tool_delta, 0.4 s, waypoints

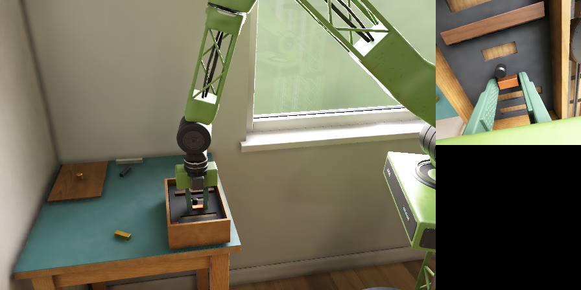R -60 626 833, 0 100 0, 99 0 16, 36. Base. Camera 681, 0 45 89, 100 0 0

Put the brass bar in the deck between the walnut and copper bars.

R500500489500500500508 B500500500
